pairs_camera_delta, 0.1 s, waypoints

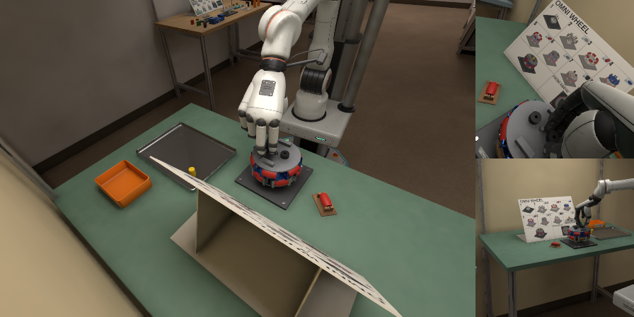R 91 -40 649, 5 70 72, -33 69 -65, 14, tips 20 49 176, 34 83 177, 9 85 178, -14 58 82, -31 59 74. Camera 555, -5 -71 -71

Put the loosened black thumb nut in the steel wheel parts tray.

position x=+0 y=-1 z=-1 rotation rx=-0.9 ry=-5.3 rz=-6.0 grip=-14 thumb thumb_x=+2 thumb_y=+15 thumb_z=-5 index index_x=-1 index_y=-6 index_z=-2 middle middle_x=+0 middle_y=-10 middle_z=-4 ring ring_x=+0 ring_y=+1 ring_z=-2 little little_x=+0 little_y=+0 little_z=-2
